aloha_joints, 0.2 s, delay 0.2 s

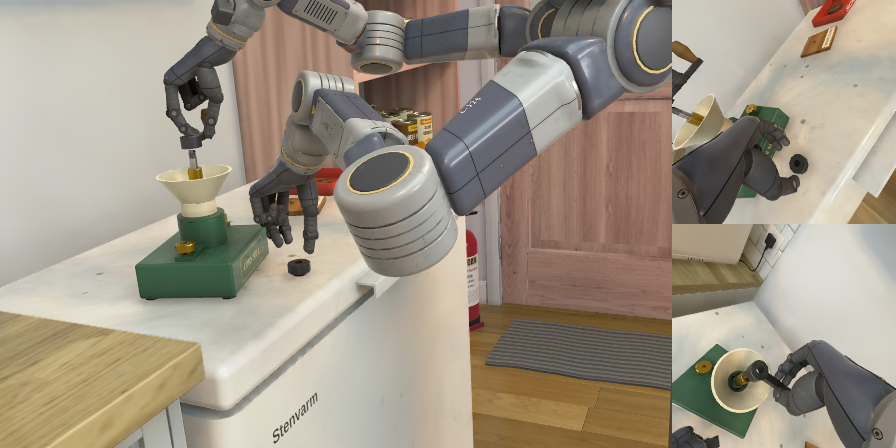R joints 8 91 -67 67 49 -91 49, 624 -20 1065, 0 -7 -100, 100 2 0, 8, tips 15 34 124, 23 56 125, 6 56 125, -10 43 56, -22 41 51. L joints 33 66 -82 102 53 -69 25, 485 21 903, 0 0 -100, -76 65 0, 46, tips 15 -16 124, 23 -77 125, 6 -78 125, -10 -40 66, -21 -39 60. Torso joints 544. Base. Camera 240 1001 1208, 18 -95 -27, -98 -16 -8
[0.583, 1.154, -1.423, 1.783, 0.922, -1.200, 0.436, 0.48, 0.015, -0.016, 0.124, 0.023, -0.077, 0.125, 0.006, -0.078, 0.125, -0.010, -0.040, 0.066, -0.021, -0.039, 0.060, 0.140, 1.587, -1.171, 1.174, 0.859, -1.592, 0.851, 0.08, 0.015, 0.034, 0.124, 0.023, 0.056, 0.125, 0.006, 0.056, 0.125, -0.010, 0.043, 0.056, -0.022, 0.041, 0.051, 0.544, 0.000, 0.000, 0.000]

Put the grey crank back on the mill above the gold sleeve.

[0.583, 1.154, -1.423, 1.784, 0.922, -1.200, 0.436, 0.48, 0.015, -0.016, 0.124, 0.023, -0.077, 0.125, 0.006, -0.078, 0.125, -0.010, -0.040, 0.065, -0.021, -0.039, 0.060, 0.139, 1.582, -1.173, 1.175, 0.854, -1.589, 0.854, 0.00, 0.017, 0.057, 0.115, 0.021, 0.045, 0.121, 0.005, 0.045, 0.119, -0.011, 0.043, 0.056, -0.021, 0.041, 0.051, 0.544, 0.000, 0.000, -0.001]
